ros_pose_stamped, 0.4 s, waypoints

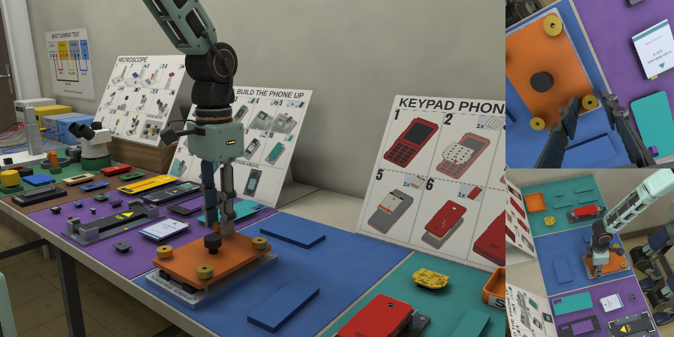R 500 77 64, 0 0 -100, 16 99 0, 39. Base. Camera 11 -464 366, 71 65 -27, 67 -74 -3
pose: {position: {x: 0.5004, y: 0.0769, z: 0.0636}, orientation: {x: -0.082, y: -0.997, z: 0.000, w: 0.000}}
gripper: {position: 0.0388}
base: {forward: 0.0000, left: 0.0000, turn_left: 0.000}

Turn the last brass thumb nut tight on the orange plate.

pose: {position: {x: 0.5010, y: 0.0768, z: 0.0635}, orientation: {x: 0.348, y: -0.938, z: 0.001, w: 0.001}}
base: {forward: -0.0001, left: 0.0000, turn_left: 0.000}
